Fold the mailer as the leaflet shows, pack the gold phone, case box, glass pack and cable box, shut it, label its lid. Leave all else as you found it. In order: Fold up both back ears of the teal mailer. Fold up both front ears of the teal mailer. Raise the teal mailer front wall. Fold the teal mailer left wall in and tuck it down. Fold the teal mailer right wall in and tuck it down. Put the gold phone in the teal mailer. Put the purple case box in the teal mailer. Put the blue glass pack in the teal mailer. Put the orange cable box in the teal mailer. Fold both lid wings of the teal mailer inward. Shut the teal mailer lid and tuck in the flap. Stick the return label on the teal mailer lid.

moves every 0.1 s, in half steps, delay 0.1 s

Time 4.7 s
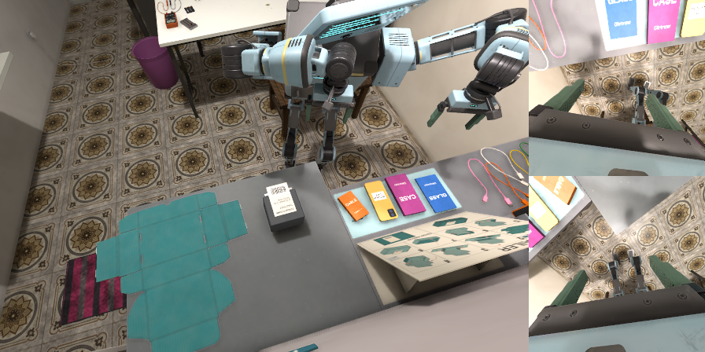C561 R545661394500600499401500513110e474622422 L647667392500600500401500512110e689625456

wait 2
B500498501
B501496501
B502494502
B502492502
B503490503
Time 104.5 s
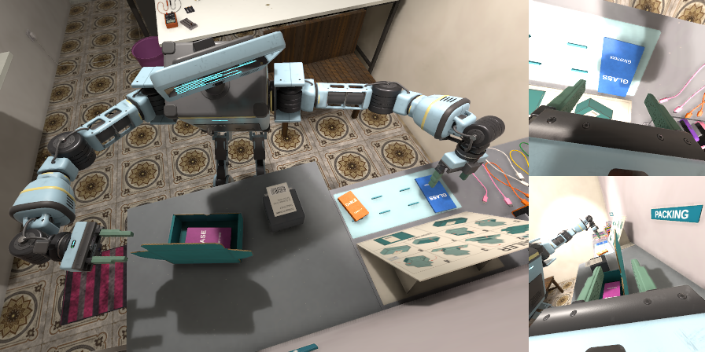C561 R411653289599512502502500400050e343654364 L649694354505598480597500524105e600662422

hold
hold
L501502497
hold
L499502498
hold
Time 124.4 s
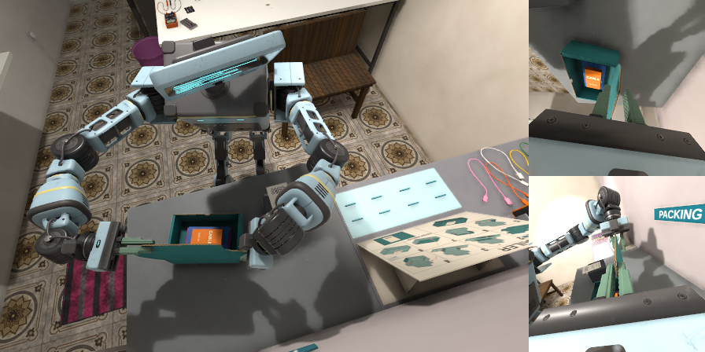C561 R426653289599512501501501400008e347653361 L481671289455589501501501400024e539653351

hold
hold
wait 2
R500500500500500500492 L500500500500500500492
hold
hold
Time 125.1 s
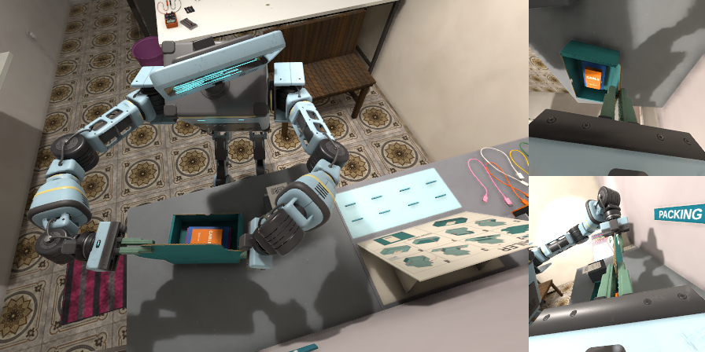C561 R426653289599512501501501400003e347653361 L481671289455589501501501400003e539653351

hold
R499500505488500500500
R499504514455500499500
R498506524427498499500
R497512527416498499500
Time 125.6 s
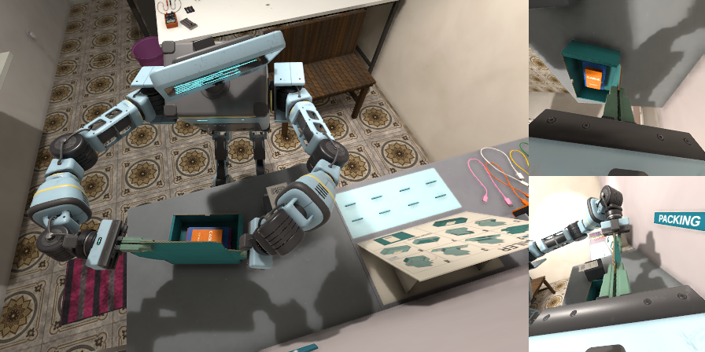C561 R426653290599512499501487401002e344654363 L481671289455589501500501400002e539653351

R498516524413500498500
R498520520413500498500
R499522517416500499500e477536516 L498500501
R498524513416500499500 Le500492500
R499526510415500497500
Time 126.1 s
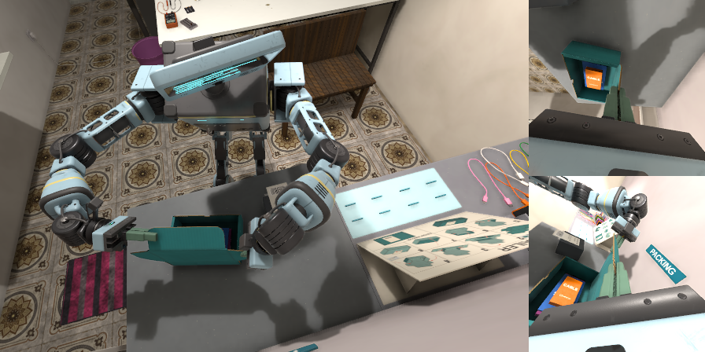C561 R426657296599507492501420440002e335663369 L481671289455589500501500400002e539653351

R499526505413502498500
R498526501415502497500
R499526498415502497500
R501520497433502498500
R500504500478502499500
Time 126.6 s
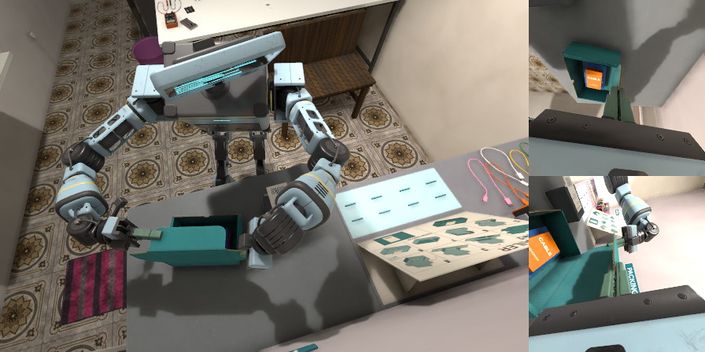C561 R426664298600499491500401515002e335677371 L480671289455589500501500400002e540652351

R500486500528502500538
R497474499569502499500
R492468495593502500500e491440501
R485468490599502502500e496436498
R465472488591502500500e495446503
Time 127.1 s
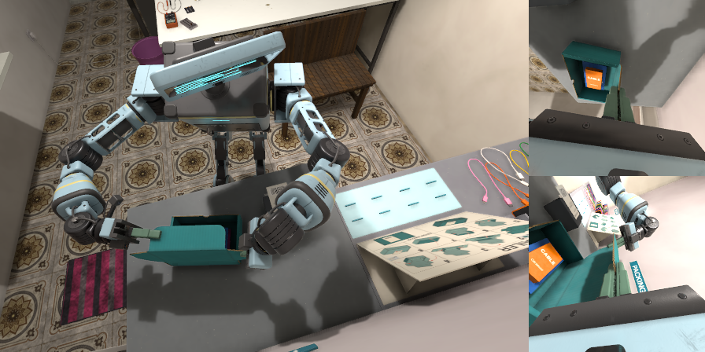C561 R425661298600503491501402482002e334671371 L480671289454589500501501400002e540652351

R431480490572502499500
R414486488543498505513
R427492487509492515500
R457500491476488526500
R482506492440482536500
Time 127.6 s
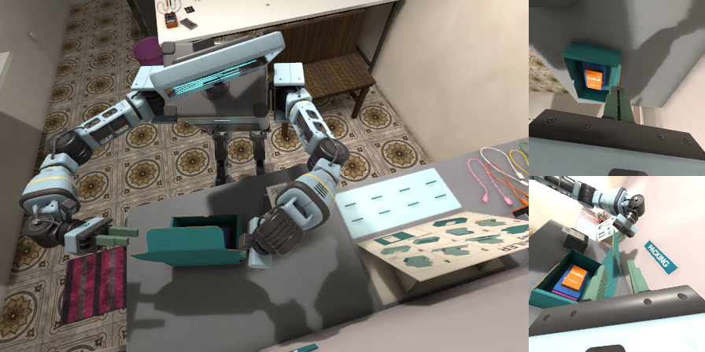C561 R409656295599512495506424435037e333660371 L480671289455589500501501400002e540652351

R494510494416474543500
R498510492410468544500
R497510490413464542500
R495508491417454540500e531464486
R493510492421448540500
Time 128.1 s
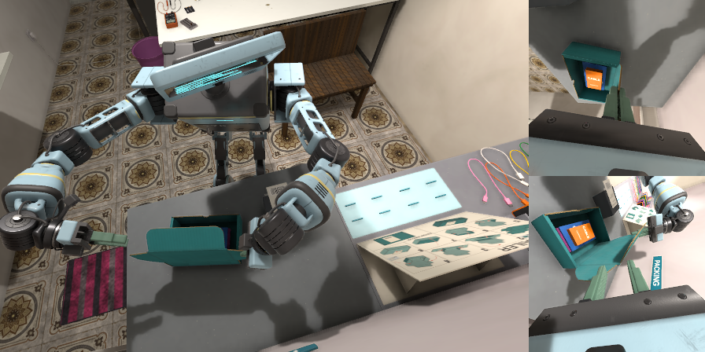C561 R405658292588547498547412504037e340653367 L480671289455589500501501400002e540652351

R495510491424444540500
R495510491427438538500
R495508491434428537500
R495510491443422536500
R496508493447418536500
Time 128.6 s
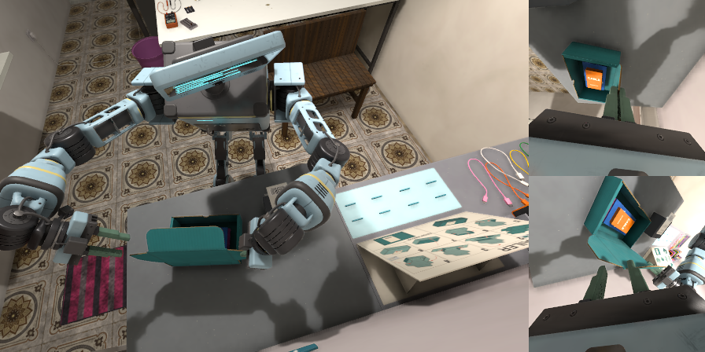C561 R403661290563578501539467586037e354643360 L480671289455589500501501400002e540652351

R499514494453428530488
R509530495470454520500
R519544496487478510500
R526552496497492502500
R525548499500498500488e491520501
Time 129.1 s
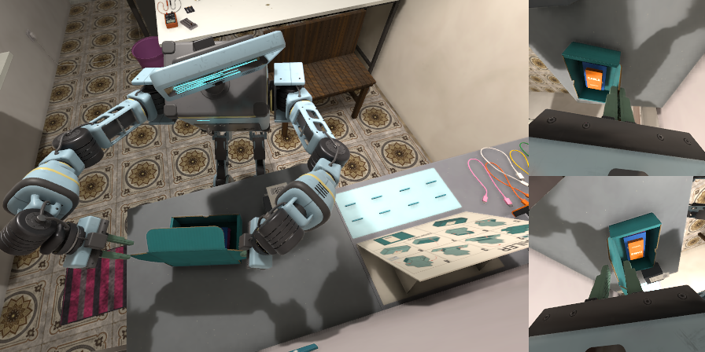C561 R405667289545589502499498600025e359643358 L481671289455589500501501400002e540652351

R513526502e494504501
Re497500502
R500498500
hold
hold
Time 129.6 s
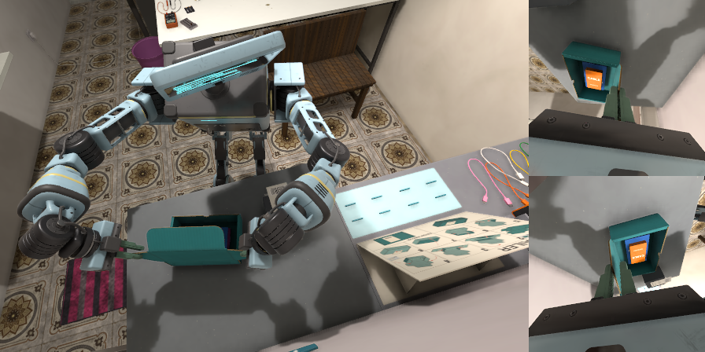C561 R408673289545589503498498600013e358645357 L480671289455589500501501400002e540652351

hold
R500500500500500500488
hold
hold
hold
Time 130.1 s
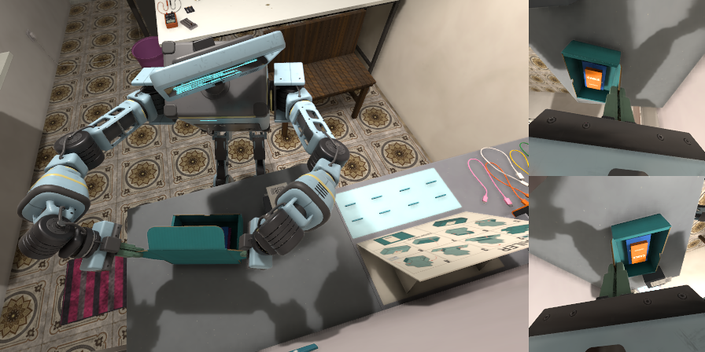C561 R408673289545589502498498600002e358645357 L481671289455589501501501400002e540652351

R500500500500500500500
hold
R499500503500512500500 L499500503498488501500
R500502507498538501500 L496502509496458500500
R502502511498562501500 L493502516494434501500
R506504515498576501500e441478542 L490502518496424500500
R512504516503582501500e460466538 L488502514498422501500
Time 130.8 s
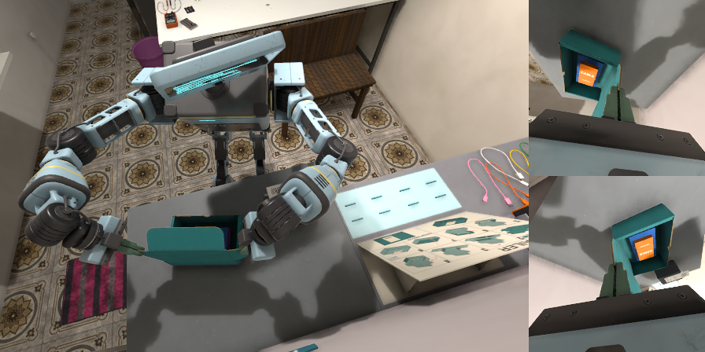C561 R408673290544589488524501597002e349645362 L480672291457589487528499404002e547653353

R517504518504580500500 L486500511498422501500
R521504516505580501500 L483500507498422501500
R525506511505580501500 L481500507498422501500
R527506507505580501500 L479500503498422501500
R528506504505580501500 L477500500498420501500
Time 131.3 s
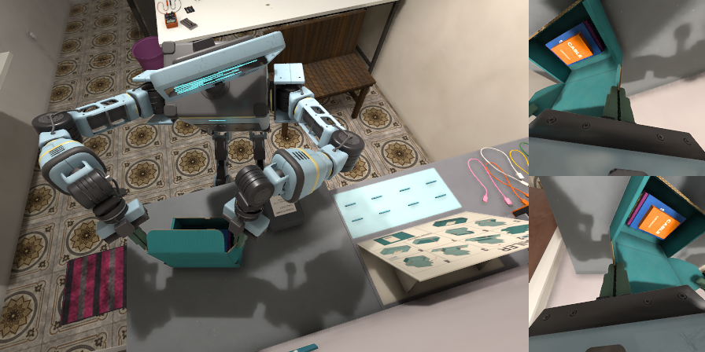C561 R412673294525588459584501554002e343636369 L476672295477589461586499448002e550648355

R530506499506580499500e569454480 L475500494498422501500
R527508498503576498500e574460479 L477502493496428500500
R518514508490548499500e535486489 L487506501482456501500
R508520518477518500500e487516498 L497512511468484501500
R503526524469504500500e466530502 L502518520461498500500
